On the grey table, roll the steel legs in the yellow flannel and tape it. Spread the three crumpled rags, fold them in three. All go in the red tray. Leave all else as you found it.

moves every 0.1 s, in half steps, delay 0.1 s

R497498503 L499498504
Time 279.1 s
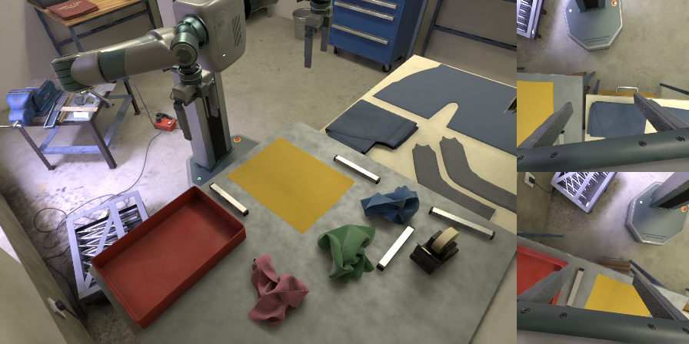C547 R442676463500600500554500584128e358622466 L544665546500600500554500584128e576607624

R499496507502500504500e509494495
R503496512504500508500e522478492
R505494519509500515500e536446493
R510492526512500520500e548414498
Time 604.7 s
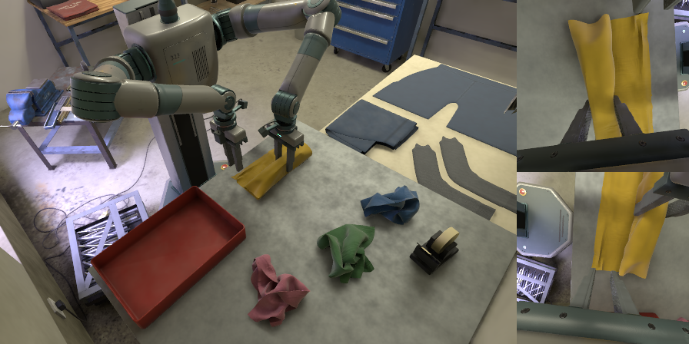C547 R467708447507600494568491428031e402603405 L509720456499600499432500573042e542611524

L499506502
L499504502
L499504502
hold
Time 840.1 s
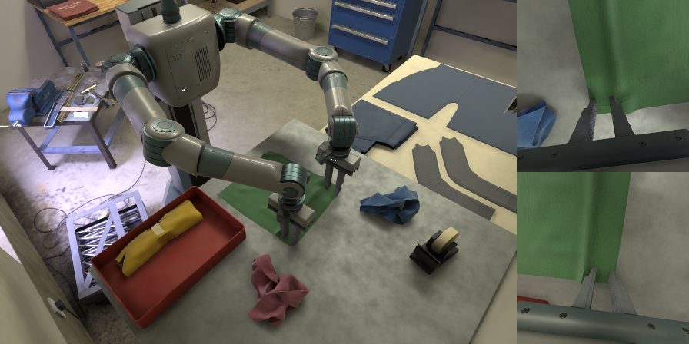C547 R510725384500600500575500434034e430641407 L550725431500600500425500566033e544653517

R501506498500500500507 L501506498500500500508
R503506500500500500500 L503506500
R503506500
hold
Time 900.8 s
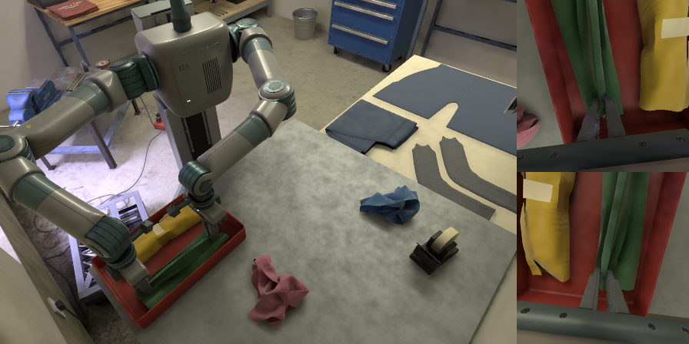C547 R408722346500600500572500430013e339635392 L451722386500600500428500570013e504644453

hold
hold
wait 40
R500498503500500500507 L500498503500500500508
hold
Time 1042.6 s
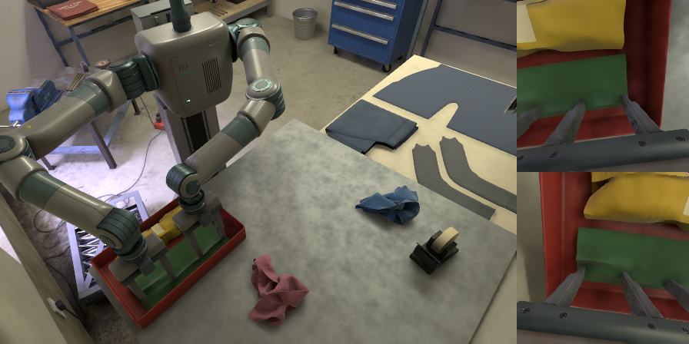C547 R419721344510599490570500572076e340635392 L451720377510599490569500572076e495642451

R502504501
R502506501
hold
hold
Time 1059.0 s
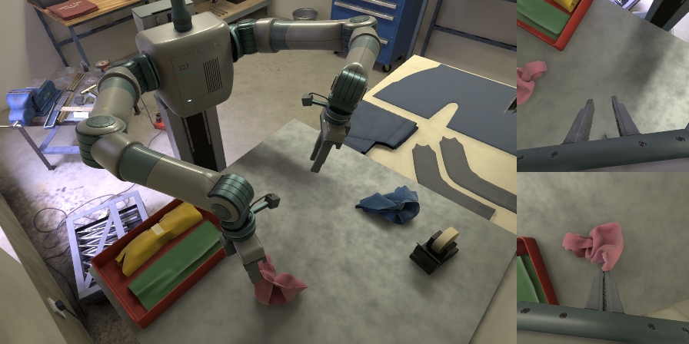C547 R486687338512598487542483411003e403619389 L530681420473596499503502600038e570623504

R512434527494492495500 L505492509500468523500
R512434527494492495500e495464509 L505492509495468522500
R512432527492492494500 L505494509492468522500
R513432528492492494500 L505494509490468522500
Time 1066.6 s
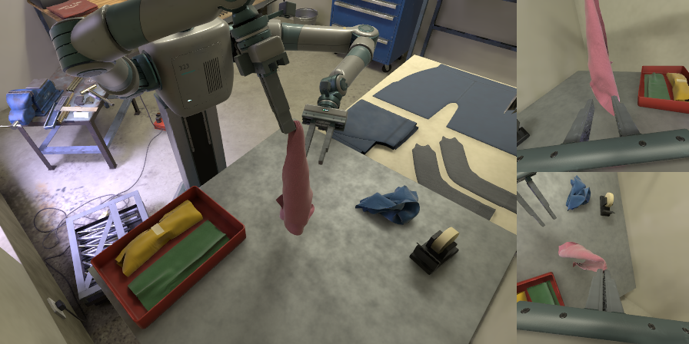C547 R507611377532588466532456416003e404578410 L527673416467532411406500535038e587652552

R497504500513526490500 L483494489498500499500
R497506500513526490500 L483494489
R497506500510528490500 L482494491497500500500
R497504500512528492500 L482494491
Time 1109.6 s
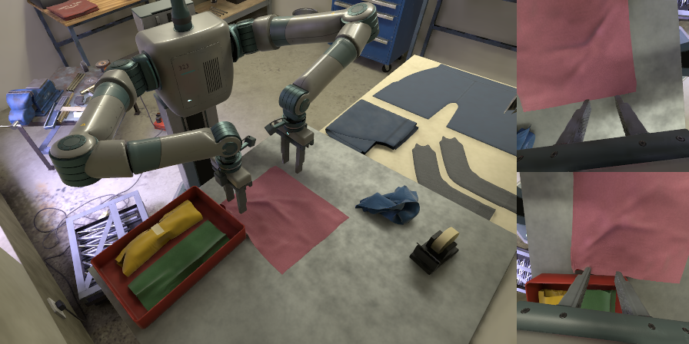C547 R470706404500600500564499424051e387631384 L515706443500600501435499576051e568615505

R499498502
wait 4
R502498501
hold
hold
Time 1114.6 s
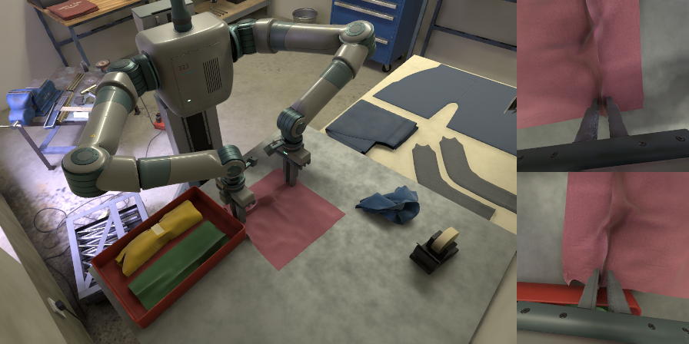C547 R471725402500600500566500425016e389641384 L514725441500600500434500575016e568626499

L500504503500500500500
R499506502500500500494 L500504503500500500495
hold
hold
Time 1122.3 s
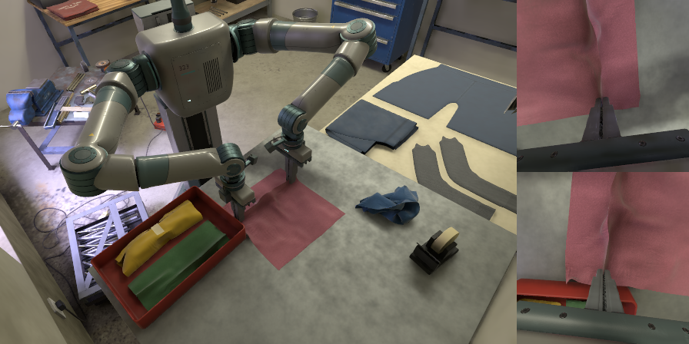C547 R471721402500600501566500425002e389639384 L514721441500600500434500575002e568624500

hold
hold
L499498502
hold
hold
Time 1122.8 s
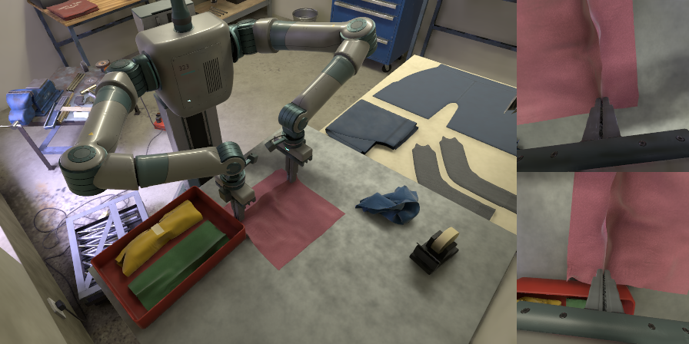C547 R471720402500600501567500425002e389639384 L515720440500600500434500575002e568624500

R502490501500500500504 L500490503500500500504
R504482501 L505480504
R509468502 L510466503
R512458504 L513458503
R513450503497500500500 L513452503501498498500
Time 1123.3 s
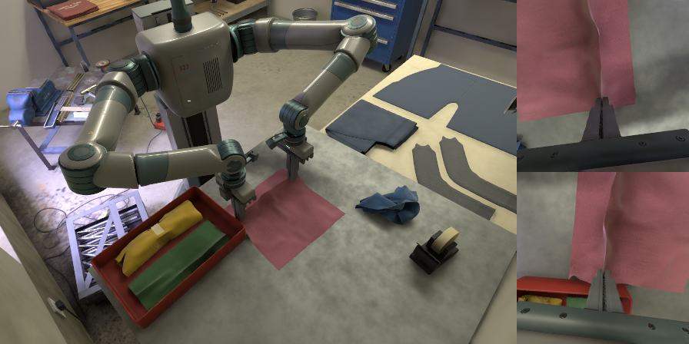C547 R472717401500600501567501425003e389638384 L516717440500600500434500575003e569622501

R514448501 L514448501
R516446500 L514446501e500470513
R517446498500498500500 L516446503e500470516
R517444498 L517444501
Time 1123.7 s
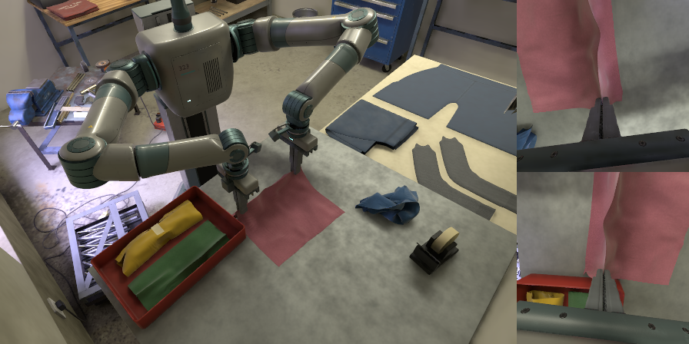C547 R475708401500600500567500425003e392632385 L519707440500600500433500574003e569616505

R517442498 L516442500500498500500
R518440497 L515440497
R517440495500498500500e519466508 L514438498
R517438495 L514438498
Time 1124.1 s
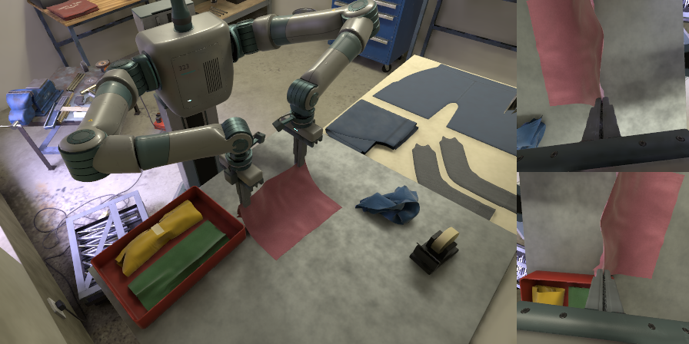C547 R478699400500600500567500426003e394628385 L521699440500600500433500574003e569613507

R517436495 L512436497500498500500
R514434496 L511436496
R512434494500498500500 L511434496
R511434493 L508434496500498500500
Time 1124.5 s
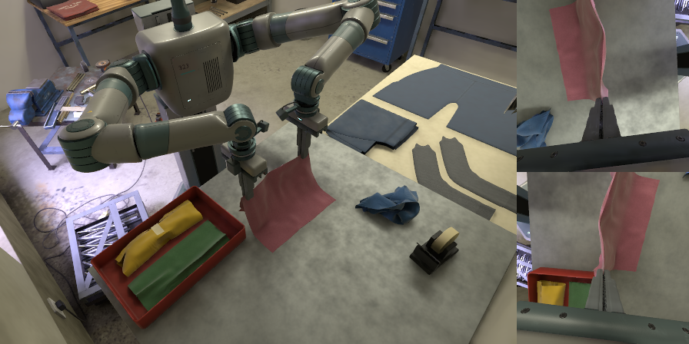C547 R481688399500600500568500427003e396621387 L524687439500600500432500573003e569607510

R509432492 L505432497e488468506
R506432492500498500500 L501432496500498500500
R500432490 L498432493501498498500
R496432489500496500500 L493434492
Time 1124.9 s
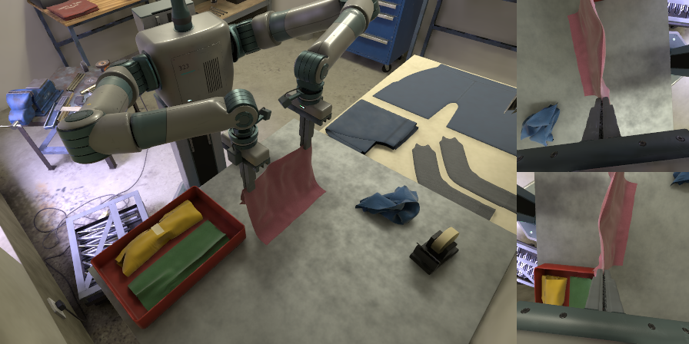C547 R482678398500600500569500427003e397617388 L524678438500600500431500573003e567603511

R491434485 L490436490500496500500
R487436484 L483436489
R481440482499498502500e491470508 L478438485
R476442478 L471442482500498500500
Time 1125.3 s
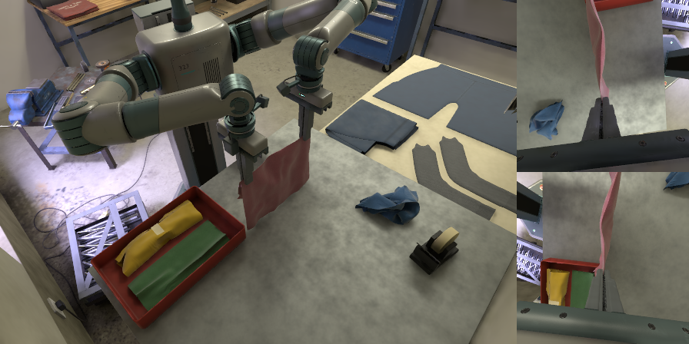C547 R481667395500600500570500428003e397612390 L523667436500600500430500571003e565598511

R469444475 L463444478
R461448472500498500500 L456448475
R454452468 L451452471498498499500
R446458465500498500500 L445458466e453474457
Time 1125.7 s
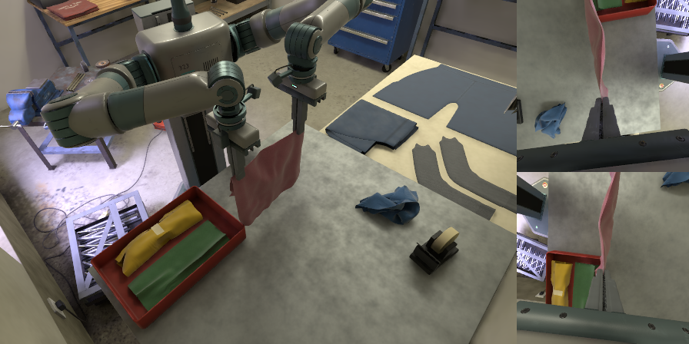C547 R476658391500600500571500429003e393608391 L517658432500600501429499571003e560593507

R440460462 L439460464e448474453
R436464461e448486501 L435464463500498500500e445478451
R433468459e443474508 L433468462
R431470458499498502500e441476509 L430472459
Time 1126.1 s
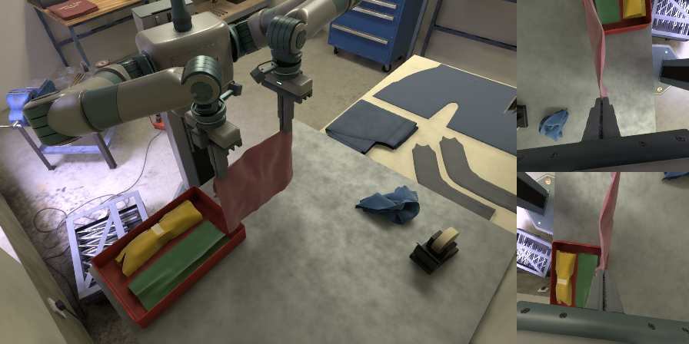C547 R466652384500600500571500430003e385606391 L507652426500600500429500570003e551588500

R430472459e444488506 L429474458
R429476458e445502502 L426476458
R427480457e444494506 L426480458
R430482456500500500500e446486510 L429484458
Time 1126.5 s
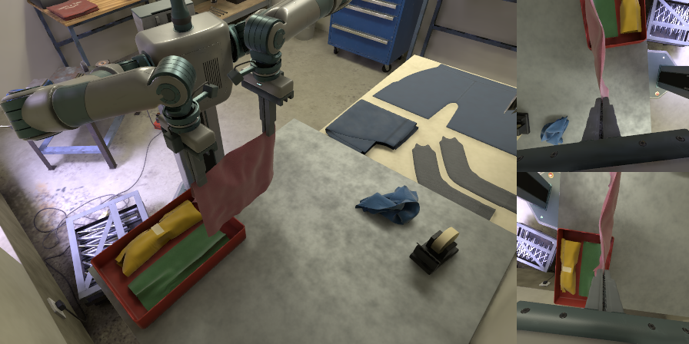C547 R454648377500600500572500430003e375603392 L495648419500600501429500570003e541586492

R430484459e448490510 L430486459
R432488461e451502507 L432488461
R432492461e455510502 L432492461
R432494461 L432496461
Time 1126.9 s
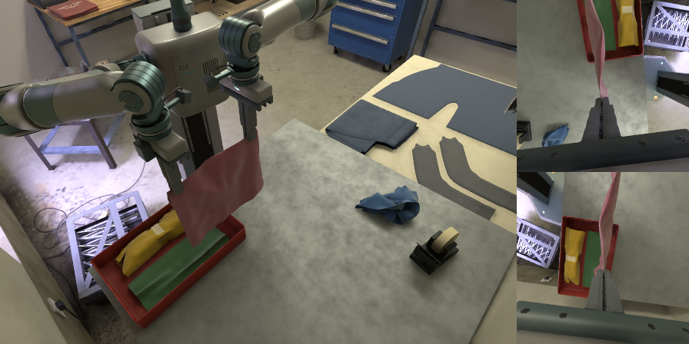C547 R441646369500600500572500430003e363602394 L482646411500600501429500570003e527585482

R433496462 L433498462
R434500465e458500510 L434500465
R435502466e459496513 L435502466
R437502467e460500511 L437504467
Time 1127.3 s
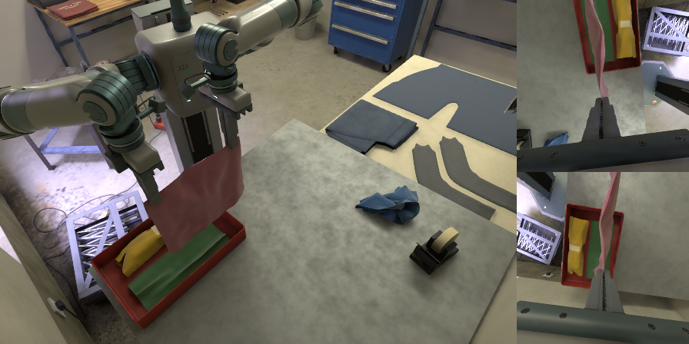C547 R431646363500600500572500430003e357603394 L472646405500600501429499570003e519586477

R438504468e462512506 L438506468
R440508470e465518502 L439510471
R440512472e465520502 L440512472
R442514474 L442514474
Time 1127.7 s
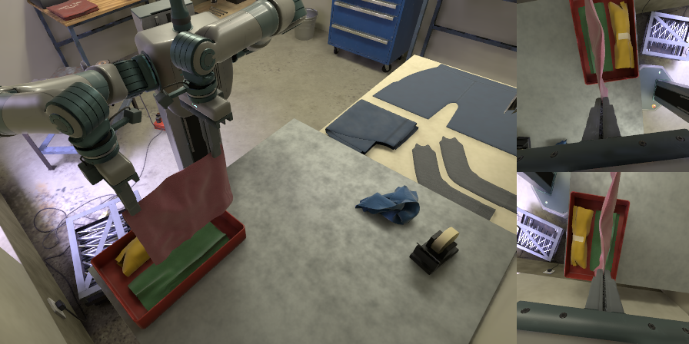C547 R419648356500600500572500430003e348605397 L460648399500600501429500570003e506588470

R443516478 L443516478
R447518480 L447520480
R450520483 L450522483
R454522486 L456522485
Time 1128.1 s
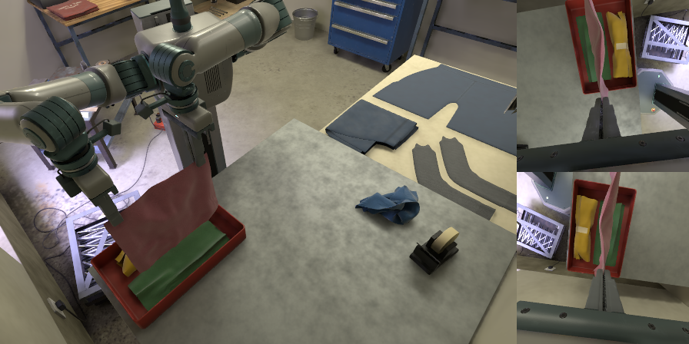C547 R410651352500600500572500430003e342608397 L450651395500600501429500570003e497592466

R460522489 L460522489
R465522492 L465522492
R473522496 L470522496
R477522500 L477522500
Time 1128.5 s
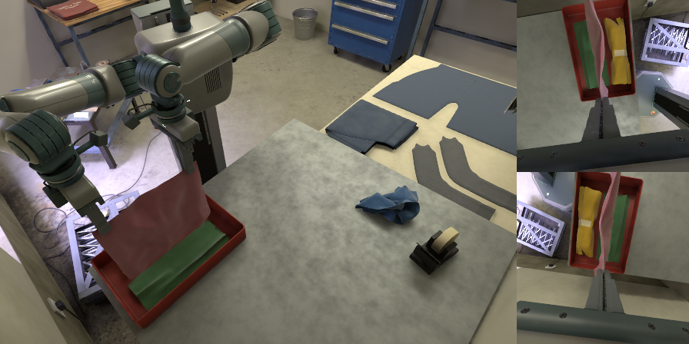C547 R404655350500600500572500430003e338611398 L445654393500600501429500570003e492594464

R483522502 L485524503
R491522505 L491524508
R495522509 L495524509
R498522512 L500522510
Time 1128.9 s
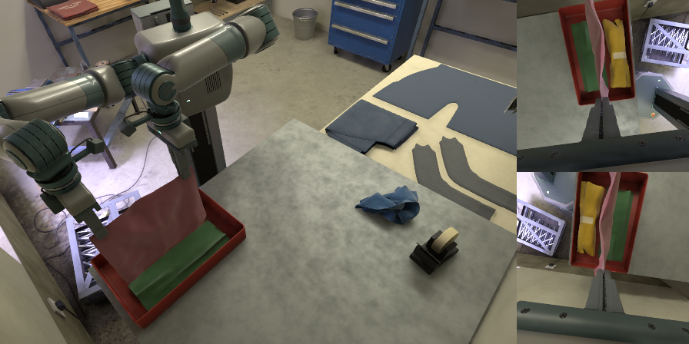C547 R401659350500600500572500430003e335614399 L442659393500600500429500570003e491596462

R501520511 L501522511500498500500
R501516511 L503518512
R502512510 L504514511
hold
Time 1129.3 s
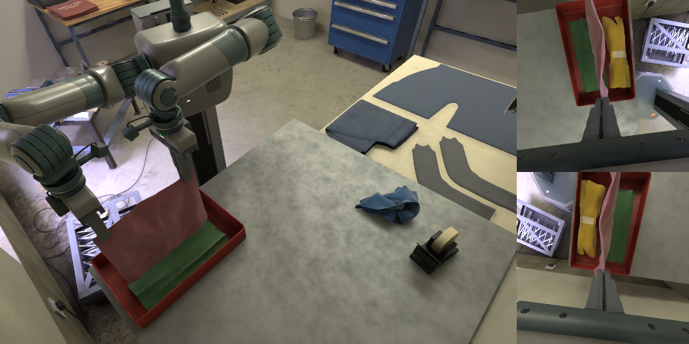C547 R401663351500600500572500430003e333615399 L442662394500600500428500570003e493597462

R502502507
hold
hold
hold
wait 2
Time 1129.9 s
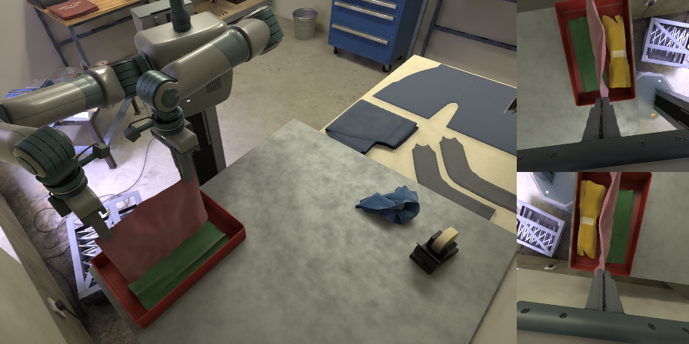C547 R401663352500600500572500430003e333616399 L442663394500600501428500569003e494597462

hold
R502496504 L501498506
hold
hold
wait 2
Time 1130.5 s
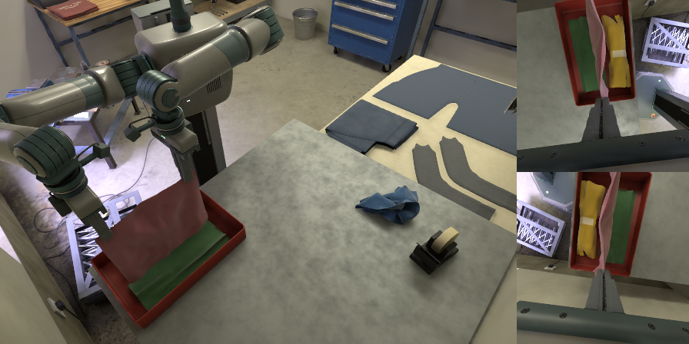C547 R401663352500600500572500430003e333616399 L442663394500600501428500569003e494597462

hold
R498500506 L498500506
R494502511e495498503 L494502511
R487504516 L489504517
R483506517 L488506521
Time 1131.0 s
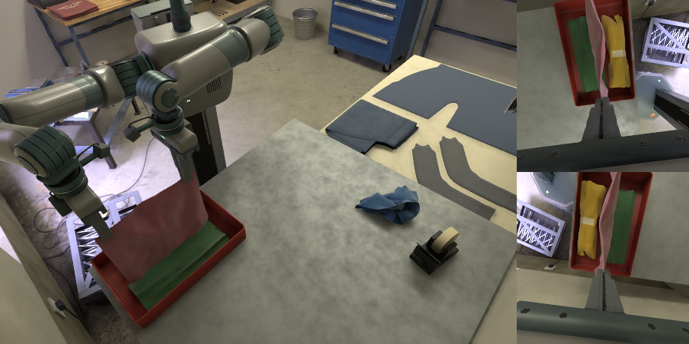C547 R401664353500600500572500430003e332616399 L441664395500600501428500569003e494597463

R482508519 L487508523
R485508516 L487510520
R489508514 L490510515
R492508509 L494510511
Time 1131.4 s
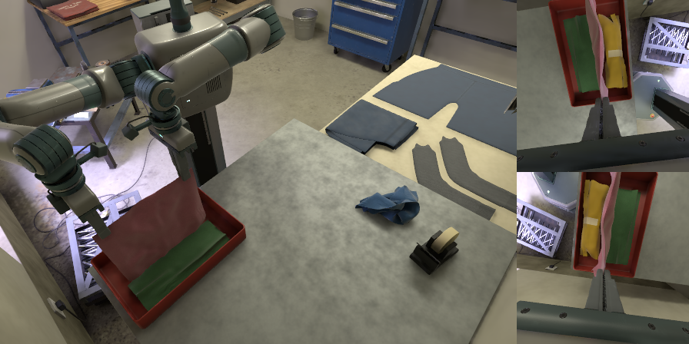C547 R398665355500600500572500430003e329617401 L439665398500600500428500569003e495596463

R497510507 L499510507
R500510503 L502510504
R506510499 L506510499
R509510495 L509512495
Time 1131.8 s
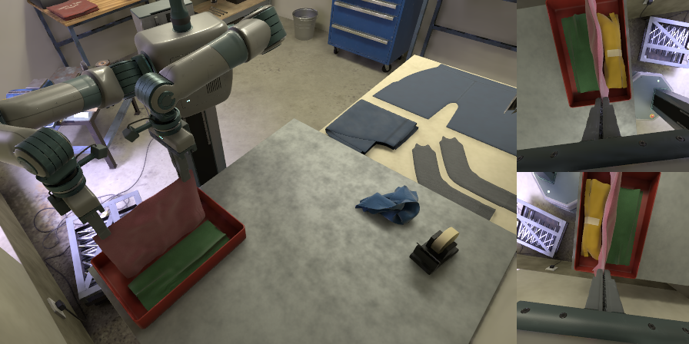C547 R398668356500600500572500430003e328618401 L439668398500600501428500569003e495597463

R515512491 L512512492497502500500
R517512488 L514514488
R518514487 L518514487
R520514485 L520514485
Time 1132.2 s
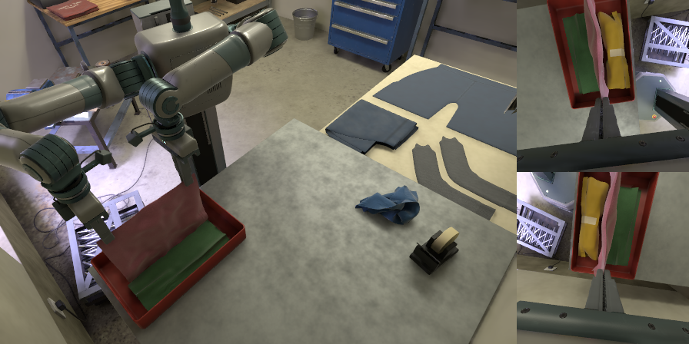C547 R400670353500600500572500430003e330619399 L441670396500600500429500570003e497599462

R521516483 L522516482
R522518482 L522518482
R523518480 L525522482e494520488
R523520480 L525522482
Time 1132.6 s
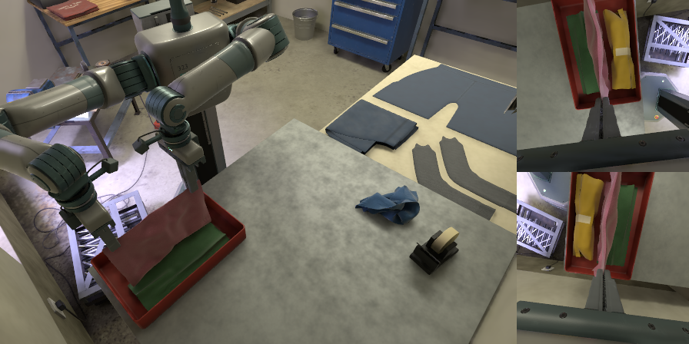C547 R403674350500600500572500430003e334619397 L445673392500600500429500570003e497602461

R523522480 L524524483
R522524482 L522524482
R522526482498500499500 L522526482
R522528482 L522528482
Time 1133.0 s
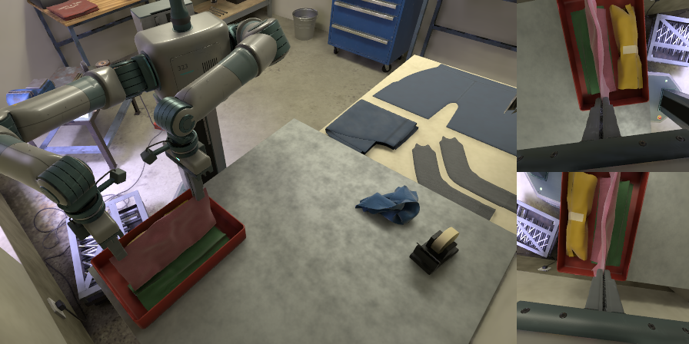C547 R407678346500600500572500430003e338620395 L449678389500600500429500570003e498605459

R522528482 L521528483
R521528483 L521530483
R521528483e531504487 L521530483
R521528483 L521528483
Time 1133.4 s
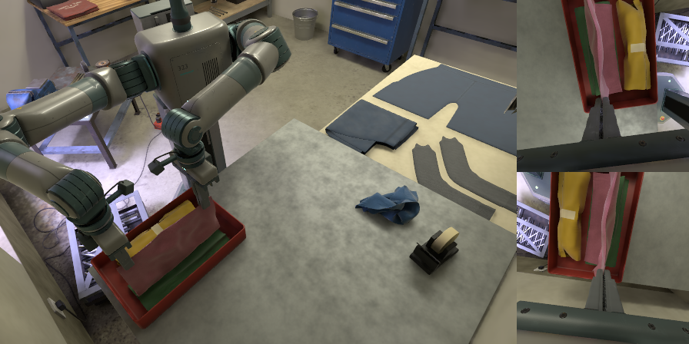C547 R411683343500600500572500430003e342621393 L452683385500600500429500570003e498609458

R521528483 L520528485
R520526485 L520526485
R518524484 L520526485
R518524484 L520526485
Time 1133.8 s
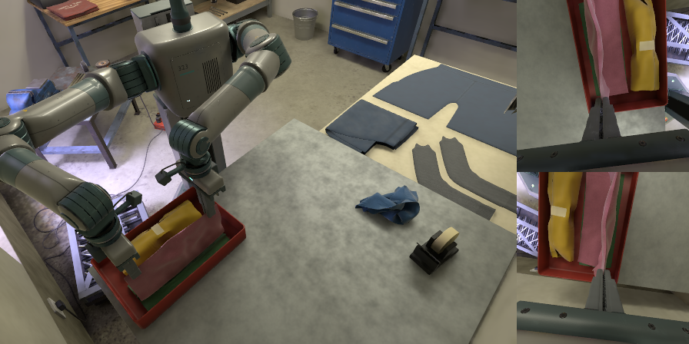C547 R413688340500600500572500430003e345622392 L455687382500600500429500570003e498612457

R520524485 L520524485
R520524485 L520524485
R517518488 L517520488
R513514490 L513516493
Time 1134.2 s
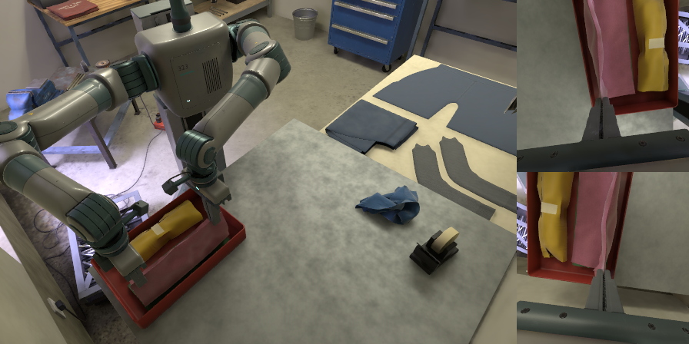C547 R417692337500600500572500430003e349624390 L458692379500600500429500570003e498616456

R508506496 L508506496
hold
R500498503
hold
hold
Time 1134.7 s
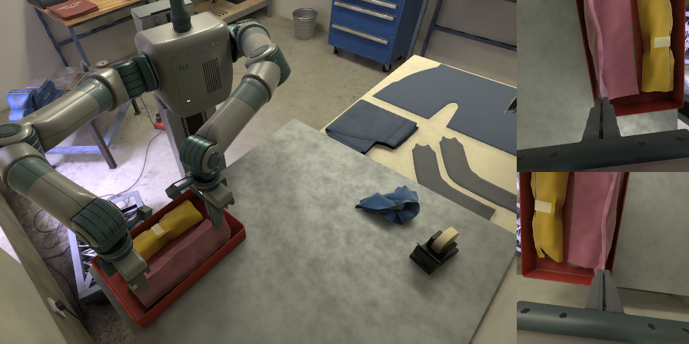C547 R418694335500600500572499430003e351624389 L459694378500600499429500570003e498618455

hold
hold
hold
hold
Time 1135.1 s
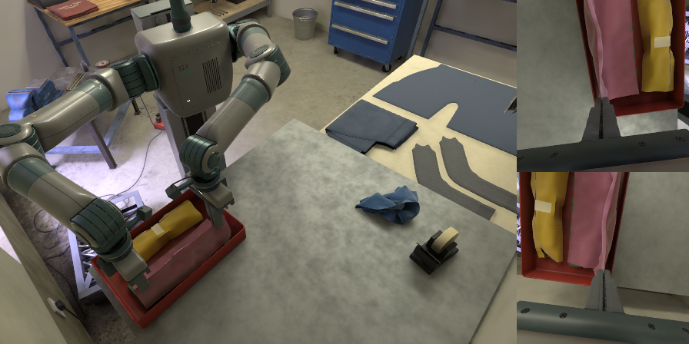C547 R418694335500600500572500430003e351624389 L459694378500600499429500570003e498618455

R500500503497500497500 L499502504498498496500
R499504504495500493500 L499506504495498493500
R499510504489500488500 L498512506489500488500
R498514506485500483500 L498514506484500485500
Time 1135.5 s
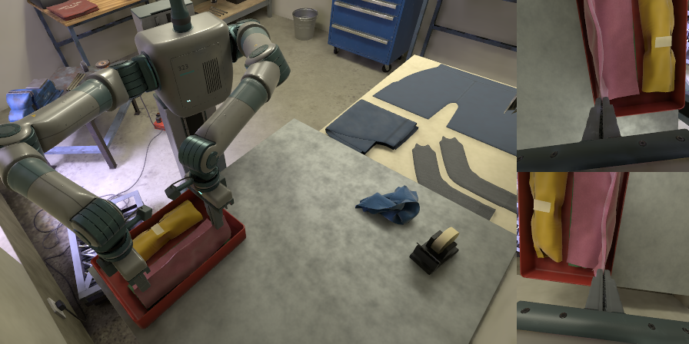C547 R418694335501600498572498430003e350625390 L459694378502600499428502570003e497618455

R497516507484500482500 L497516507482500481500
R495514509482500481500 L497516507482498481500
R492516509482500481500 L495516509482500481500
R492514509482500481500 L492514509481500482500
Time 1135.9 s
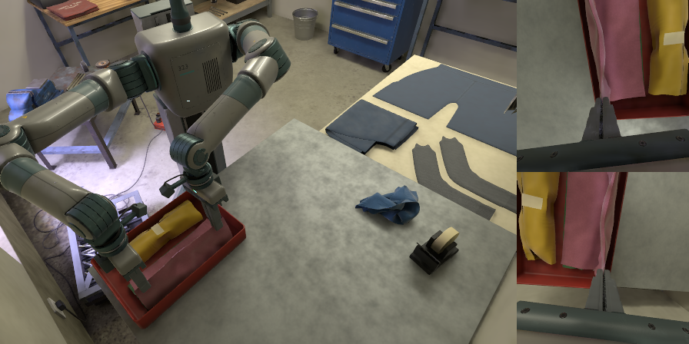C547 R417697336512599488571483431003e338629394 L458698379513599488429517568003e497613456

R492512509485498483500 L494512511484500485500
R495506509488498486500 L494508511487500487500
R497502507492500491500
hold
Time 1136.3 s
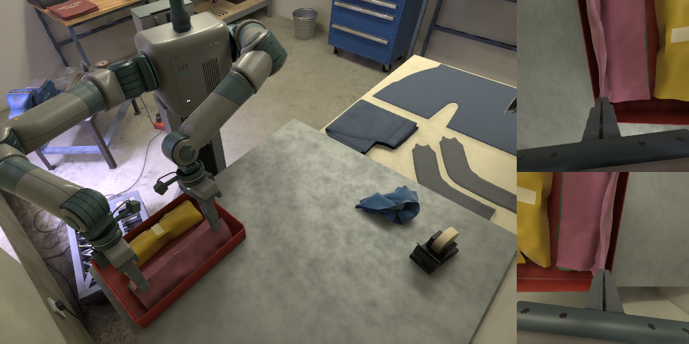C547 R416700337520596481569472433003e331631396 L457700380521596480431529566003e495610457

R500498503
hold
hold
hold
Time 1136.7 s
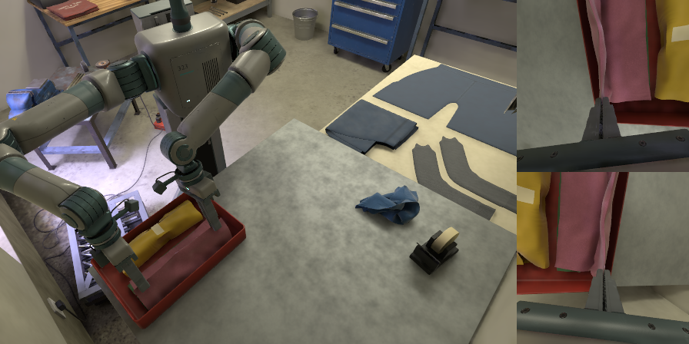C547 R416700337522595479568469434003e329632397 L457700380522595479432530566003e495609457

R499498504 L499498504498500499500
R498500506498500499500 L496500505497500497500e497512495
R495504509497500497500 L494504508495500496500e497514495
R494508511495500496500 L491506511495500496500e499516494
R489508514495500496500 L489508514495500496500e499518494
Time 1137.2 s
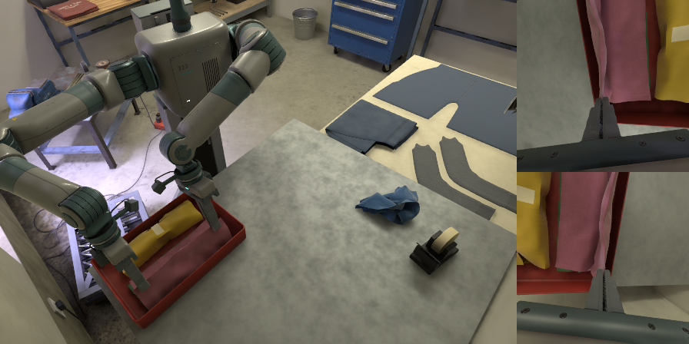C547 R415700338523595478568468434003e327633398 L457701380523595478432532566003e495610457

R487508516495500496500 L487508516495500496500e499516494
R484506520 L484508520e495514493
R482506522497500497500 L481508523498500496500
R478508524497500497500 L478508524
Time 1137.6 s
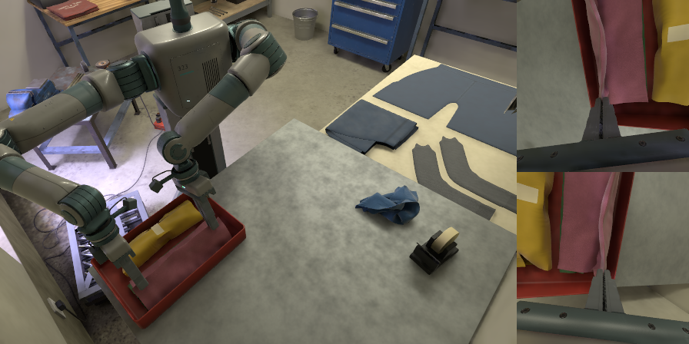C547 R414702340525594476567466435003e324634400 L455702382525594476433535565003e495611457

R477512525 L477512525497500497500
R476516527498500496500 L477514525497500497500e492516494
R477518525497498495500 L477518525495500496500e496526492
R478520524497500495500 L478522524495500496500e493530489
